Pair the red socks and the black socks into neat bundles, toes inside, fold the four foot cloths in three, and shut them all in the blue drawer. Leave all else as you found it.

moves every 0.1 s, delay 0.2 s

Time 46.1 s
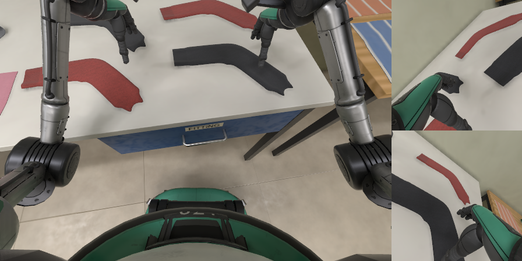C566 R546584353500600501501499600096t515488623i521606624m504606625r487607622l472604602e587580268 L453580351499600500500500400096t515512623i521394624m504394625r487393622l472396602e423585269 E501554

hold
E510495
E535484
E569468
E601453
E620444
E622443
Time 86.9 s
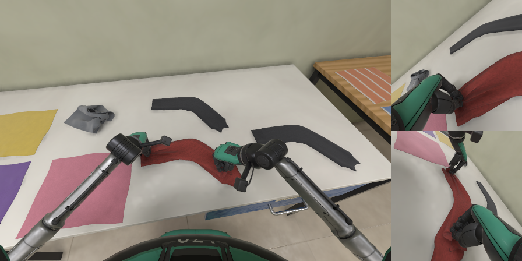C552 R524635313500600500423500564000t512539624i521547624m501551626r488547622l472549609e593595232 L454635327500600500525500403000t516460625i523448626m508449626r488453622l473451609e409596235 E500549

hold
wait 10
R501501500t508538479i497480489 Lt505459477
R502501499t506525488i498491495m503494496r499508501l498507501 Lt503472486i497513494m497504496r499493501l498494501
R503501499t504498499i500513502m502511500r498520501l497518502 Lt500502498i499490501m497489500r499479502l497483502
R503501499t503478501i500527501m501520500r500527500l499524501 L500502500t499521499i499481499m498476500r499470501l500472500
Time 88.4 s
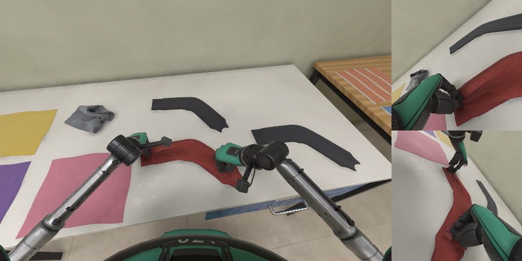C552 R525635312500600500423500563000t512539624i521547625m501551626r487548622l472549609e594595231 L454636327500600500525500403000t516460625i523448626m508448626r487453622l472451609e409596235 E500549

R503500499t504473501i500524500m501523500l502522499 L500502500t500527500i499478500m498479500r500481499
R502500498i500524498m502521499r501511499 Lt500526500i498477498m498481499r501492498
R502501498t500492500i500516498m502515499r501505499l502506499 Lt500510500i497482498m498487499r501496498l501495499
Rt500499500i500511499m502510499l501502499 Lt500501500i498488498m499490499
R502500499t500501500m501505499 Lt500497500
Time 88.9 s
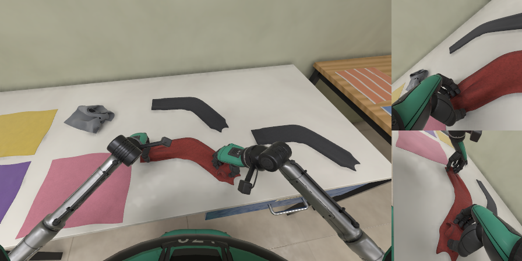C552 R526635311500600500423500564051t515515624i521581624m505580625r487577622l472579610e595594230 L454636326500600500525500403051t515487624i520420624m503421624r487424622l472422610e409596235 E500549

R502500498i500499501m500501500 Lm500498500
R502500498t500501500i500493501m500499500 Li500501501m500501501
R502500498i500492501m499497501 Li500503501m500503501
R502500498i500493501m499496501 L500499500i501504501m500504501
R502500498i500495500m499496501 Li501504501m501504501
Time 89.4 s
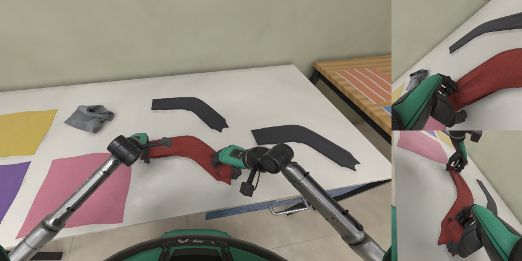C552 R527635311500600500423500563052t515516624i521582625m505584624r488578621l473580609e596594229 L454636326500600500525500403053t515484624i520416624m503417624r487422621l472420609e409596235 E500549

R502500498i500496500m500496501 Li501504501m501504501
R503500498i500497500m500497500 Li501503500m501504500
R503500498m500497500 Li500503500m500503500
Lm500502500
R501501499
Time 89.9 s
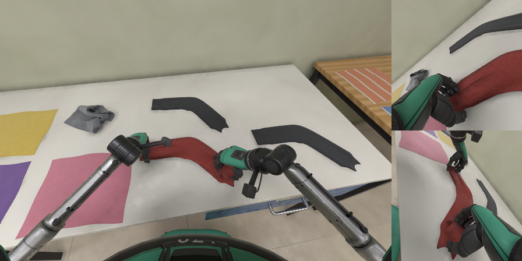C552 R528635309500600500423500563046t515516624i521576626m504578625r488578621l473580609e597593228 L454636326500600500525500403047t515484624i521422625m504422625r487422621l472420609e409596235 E500549

hold
R501500500i501500500
Li500500501
hold
Ri500501500m499499500
R500499500i499501500 L500499500
R500494500 L500493500
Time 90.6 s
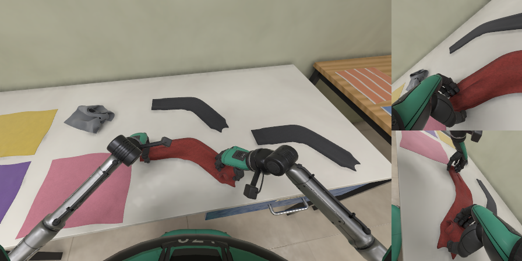C552 R529635309500600500423500563046t515516624i522576626m504577625r488578621l473580609e598593228 L454636326500600500525500403045t515484624i521424626m504423625r487422621l472420609e409596235 E500549

R500487500 L499486501
R500481500 L499479501i500499499
R500478500m501501500 L499477501m500499500
R501477503500501500500e499501505 L500476503500501500500e496497510
R502478506500502500500 L499477507
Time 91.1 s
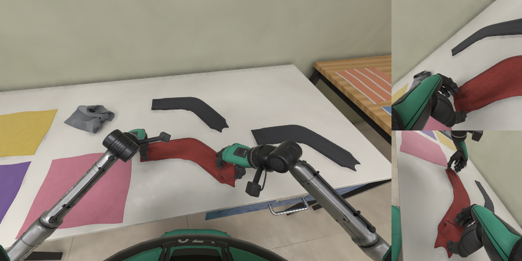C552 R529628309501600500423500563046t515516624i521577626m504576625r488578621l473580609e599592229 L454628327500600500525500403045t515484624i521423625m504423625r487422621l472420609e409595236 E500549

R502479512500502500500 L498478512500502500500
R504479519500503500500 L497478518500503500500
R507480526500503500500 L497479524500503500500
R508482531500503500500 L496480528500502500500
R509484535500503500500 L495483532500502500500
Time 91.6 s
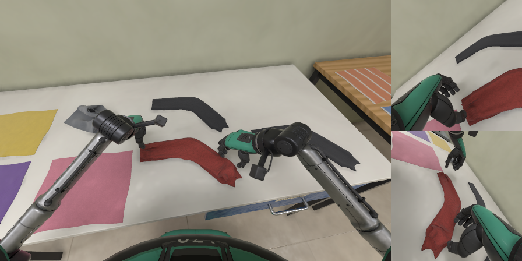C552 R531617317500600500426500567046t515516624i521577626m504577625r488578621l473580609e597593237 L453617334500600500521500402046t515484624i521422625m504423626r487422621l472420609e409594245 E500549

R509486538 L494486535500502499500
R509489539500502500500 L494489536500502499500
R509492537500502500500 L495492534501502500500
R508495533500502500500 L495495530
R507496527501502500500 L496497524501501500500
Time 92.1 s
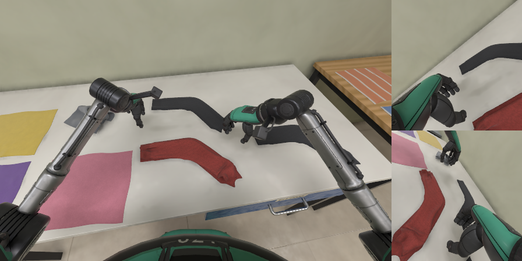C552 R535610336500600499428501570046t515516624i521577626m504577625r488578621l473580609e594591253 L450610352500600499518499402046t515484624i521422625m504423626r487422621l472420609e412591260 E500549

R504498516 L498498514
R502499505
hold
hold
hold
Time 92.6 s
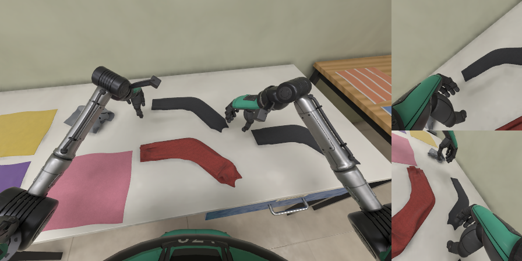C552 R537609343500600500430500571046t515516624i521577626m504577625r488578621l473580609e592590258 L448609359500600500517500401046t515484624i521422625m504423626r487422621l472420609e414589264 E500549

hold
R499500502500503500500t500505500i500495500m500495500r500495500l500494500 L500500504t500495500i500504500m500505500r500505500l500504500
R498500505500506500500 L501500507
R497500506500508500500t500505500i500495500m500495500r500495500l500495500 L502500509500501500500i500504500m500505500r500505500l500504500
R496500507500509500500m500499500r500496500 L501500510t500497500i500504500m500503500r500503500l500504500
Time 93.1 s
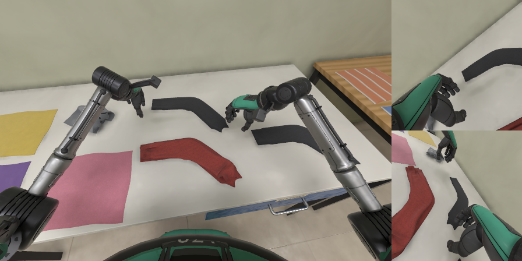C552 R537610345500600500434500575037t515520624i521573626m504573625r488574622l473574609e591590258 L449609361500600500517500401038t515480624i521426625m504427626r487426621l472424609e415589265 E500549

R495500507500510500500t501514497i500492498m500496499 L501500511t500492499i500504500m500503499
R495500508500511500500t500501500i500498500m500499500 L501500512t500499500i500501500m500501500l500501500
R496501508500512500500t500509498i500495499m500496499 L502501512500501500500t500495499i500503500m500502500
R496501509500513499500t499495501i500503501m500500501 L502500513t500502500i500500501m500500501
R495502509500514499500 L502501514
